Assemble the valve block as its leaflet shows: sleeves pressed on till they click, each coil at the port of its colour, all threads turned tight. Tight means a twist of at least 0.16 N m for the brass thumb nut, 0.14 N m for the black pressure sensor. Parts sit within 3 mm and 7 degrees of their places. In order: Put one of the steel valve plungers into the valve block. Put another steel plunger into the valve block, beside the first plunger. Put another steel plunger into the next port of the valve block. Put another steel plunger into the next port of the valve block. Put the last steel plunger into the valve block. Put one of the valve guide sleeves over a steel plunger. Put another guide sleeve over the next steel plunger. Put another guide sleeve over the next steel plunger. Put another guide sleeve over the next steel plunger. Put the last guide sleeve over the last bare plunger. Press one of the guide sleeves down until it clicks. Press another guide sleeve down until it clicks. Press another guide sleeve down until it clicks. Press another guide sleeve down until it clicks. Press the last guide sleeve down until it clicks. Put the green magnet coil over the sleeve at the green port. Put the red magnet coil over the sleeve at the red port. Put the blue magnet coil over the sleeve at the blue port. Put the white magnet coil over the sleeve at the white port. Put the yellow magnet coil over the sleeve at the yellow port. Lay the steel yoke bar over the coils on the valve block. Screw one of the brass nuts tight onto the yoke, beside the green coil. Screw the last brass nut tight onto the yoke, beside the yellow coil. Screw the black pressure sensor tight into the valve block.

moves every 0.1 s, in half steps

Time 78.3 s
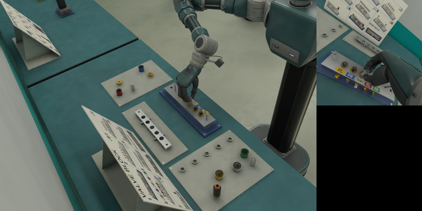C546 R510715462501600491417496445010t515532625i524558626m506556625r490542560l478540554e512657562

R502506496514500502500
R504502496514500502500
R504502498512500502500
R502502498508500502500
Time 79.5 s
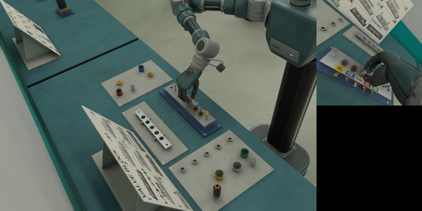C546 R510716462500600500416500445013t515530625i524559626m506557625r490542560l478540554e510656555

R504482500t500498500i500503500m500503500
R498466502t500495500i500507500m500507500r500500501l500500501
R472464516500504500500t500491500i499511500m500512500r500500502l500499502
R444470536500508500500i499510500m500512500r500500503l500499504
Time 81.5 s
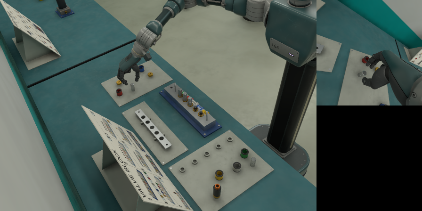C546 R445720502500600500403500477036t515522625i523572626m506572625r490540566l478539559e519655572

Re496496496
hold
hold
hold
R504510500t500504500i500497500m500497500
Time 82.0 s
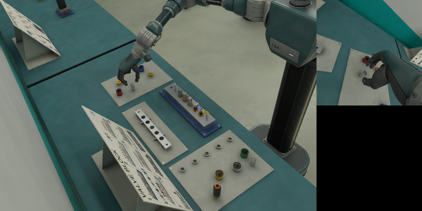C546 R445720501500600500403500477036t515522625i523572626m506572625r490540566l478539559e519655572

R506522500t500507500i500494500m500495500
R506524500
R504518500t500506500i500494500m500495500
R502512500t500505500i500494500m500495500
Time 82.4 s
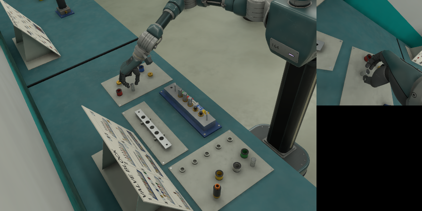C546 R445724502500600500403500477023t515529625i523566626m506567625r490540566l478539559e518656572

Rt500505500i500494500m500495500
R502502500t500506500i500494500m500495500
Rt500506499i500494499m500495500
Rt500501499i500498499m500495500
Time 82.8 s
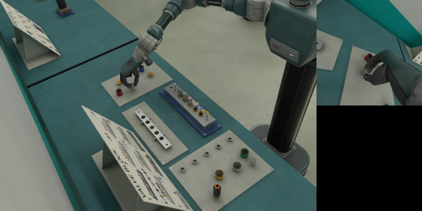C546 R445725502500600500403500477012t515533625i524560626m506560625r490540566l478539559e518656572

Rm500495500
Rt501506498i500497499m500499499
Rt501511498i499496500r500501498l500500498
Rt501509498r500500497l501500497
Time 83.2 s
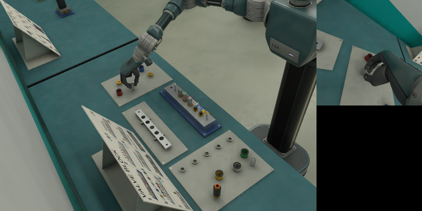C546 R445726502500600500403500477010t515534624i524559626m506559625r490540565l478539559e518656572

R504496500i499496499m500498499r500500497
R502490500t501506499i499495498r500500497l501501498
R502480500l500501498
R504470498
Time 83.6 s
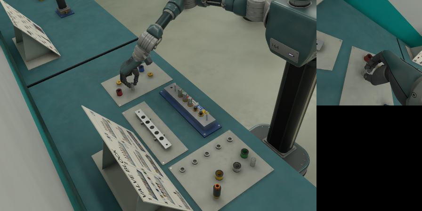C546 R445724502500600500403500477010t515534625i524559626m507560625r490540562l479540555e519656572

R504464498t501507498r500501498l500501499
R502466498
R502476500l500500499
R502488500r500501499l500500499
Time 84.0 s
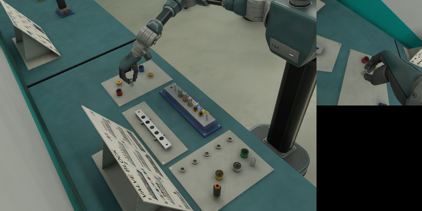C546 R445718502500600500403500477010t515534625i524559626m507560625r490541560l479541554e519655573

R502494500t501508498
R502496500r500501499
hold
Rm500497499
hold
R504494500
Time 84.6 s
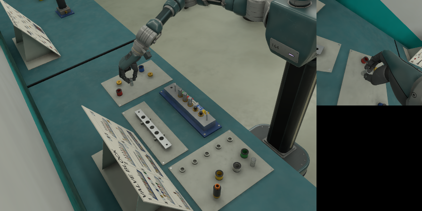C546 R445717502500600500403500477010t515535625i524559626m507560625r490542559l478541553e519654573

R506480498500498500500
R512462494500496500500
R528444482500492500500
R548438468500490500500
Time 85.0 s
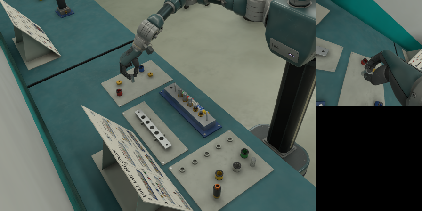C546 R448709500500600500404500473010t515535625i524559626m507560625r490542559l478541553e520653574

R568446453500490500500
R582462445500488500500i499494498r499500499l500500499
R591480441502488500500e498490494
R593490439502488500500r500500499
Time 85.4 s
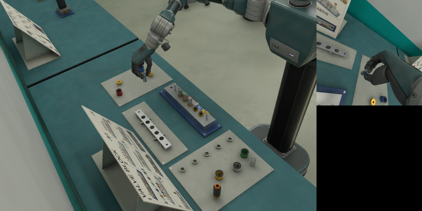C546 R465702488499600501406500466010t515534625i524559626m507559625r490542558l478541553e520651574

R593496437500488500500t501509497
R593498439500488498500
R593498439500488498500
R593500439500488498500
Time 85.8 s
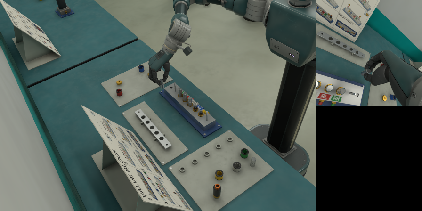C546 R484702475500600500409500458010t515535625i524559626m507560625r490542558l478541552e517651569

R593500439500488500500
R593500439500488500500e472492448
R593502439500490500500
R589504441500490500500
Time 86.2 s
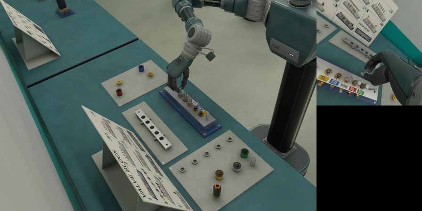C546 R503702463499600500413500451010t514535625i524559626m507560625r490542558l478541552e511650559

R582512447500490498500
R568516455500490498500
R546524470500492500500
R526526484
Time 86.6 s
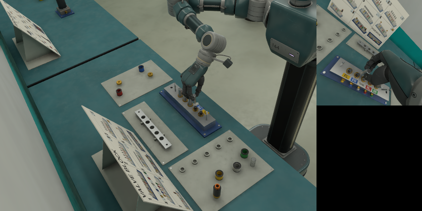C546 R515707455500600501416500445010t514535625i524559626m507560625r490542558l478541552e506651546

R512520494
R504512498
Rt502508498m499496498
hold
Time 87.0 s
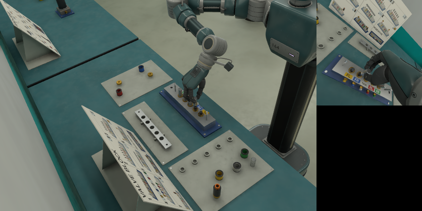C546 R515709454500600500416500445010t515534625i524559626m506559625r490542558l478541552e506653545

hold
R502506498
R504512498
R504516498
